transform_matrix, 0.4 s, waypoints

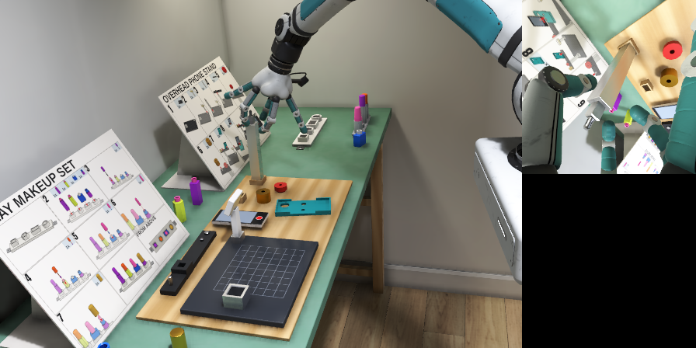R 619 -514 185, 43 -7 -90, 16 99 0, 56, tips 0 -36 146, 113 -37 129, 21 29 146, -21 29 146, -108 -35 134. Base. Camera 343 847 670, 19 -89 -42, -98 -16 -10
matrix: -0.887 0.160 0.434 0.619 0.145 0.987 -0.067 -0.514 -0.439 0.003 -0.899 0.185; gripper: 0.056; thumb: 0.000 -0.036 0.146; index: 0.113 -0.037 0.129; middle: 0.021 0.029 0.146; ring: -0.021 0.029 0.146; little: -0.108 -0.035 0.134
base: 0.000 0.000 0.000

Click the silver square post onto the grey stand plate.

matrix: -0.887 0.160 0.434 0.635 0.142 0.987 -0.074 -0.516 -0.440 -0.004 -0.898 0.154; gripper: 0.028; thumb: 0.000 -0.021 0.146; middle: 0.012 0.017 0.146; ring: -0.013 0.017 0.146; little: -0.113 -0.037 0.129
